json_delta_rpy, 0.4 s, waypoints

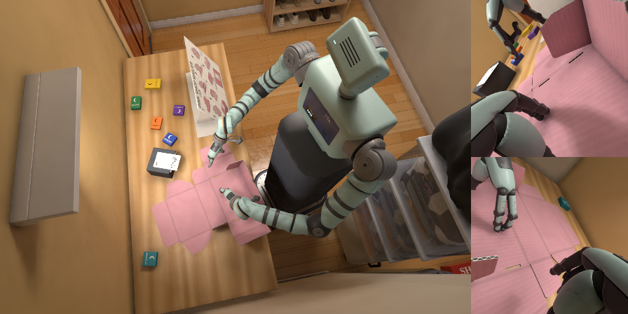R 436 -152 74, 1 0 -100, 92 40 1, 59, tips 13 -11 103, 13 85 105, 5 36 63. L 450 33 12, 2 -4 -100, -31 95 -5, 81, tips 12 15 101, 18 -88 105, 3 -90 105. Base. Camera 539 344 1300, -14 -35 -93, -90 43 -2

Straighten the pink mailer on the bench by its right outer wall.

{"right": {"position": {"x": 8.2, "y": -1.3, "z": -61.9}, "rotation": {"roll": -0.2, "pitch": 0.6, "yaw": 0.0}, "thumb": {"thumb_x": 0.1, "thumb_y": -0.2, "thumb_z": 0.1}, "index": {"index_x": -0.1, "index_y": 3.0, "index_z": -1.4}, "middle": {"middle_x": 0.2, "middle_y": -0.3, "middle_z": 0.8}}, "left": {"position": {"x": -0.3, "y": 0.8, "z": -12.0}, "rotation": {"roll": 2.2, "pitch": 1.3, "yaw": -0.1}, "thumb": {"thumb_x": 0.2, "thumb_y": 0.5, "thumb_z": -0.5}, "index": {"index_x": 0.1, "index_y": -0.8, "index_z": 0.0}, "middle": {"middle_x": -0.6, "middle_y": -4.0, "middle_z": 1.3}}, "base": {"forward": 0.2, "left": -0.1, "turn_left": 0.0}}
